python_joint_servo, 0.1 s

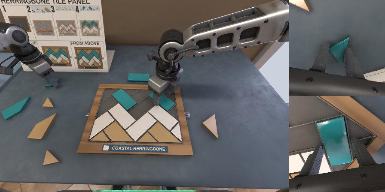R joints 103 25 -114 108 -85 69 36, 390 -68 36, 0 0 -100, 69 -72 0, 57. L joints 87 61 -98 79 90 -79 -18, 486 405 19, 0 0 -100, 58 81 1, 30. Torso joints 360. Base. Head 0 53. Camera 114 0 405, 61 0 -80, 0 -100 0
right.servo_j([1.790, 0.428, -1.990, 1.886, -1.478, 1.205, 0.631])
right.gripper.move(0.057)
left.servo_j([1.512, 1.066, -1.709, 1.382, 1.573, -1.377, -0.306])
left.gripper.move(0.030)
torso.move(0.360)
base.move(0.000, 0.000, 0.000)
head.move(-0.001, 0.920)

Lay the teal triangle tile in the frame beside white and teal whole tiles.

right.servo_j([1.792, 0.428, -1.988, 1.886, -1.475, 1.207, 0.630])
right.gripper.move(0.062)
left.servo_j([1.515, 1.067, -1.708, 1.383, 1.573, -1.381, -0.306])
left.gripper.move(0.020)
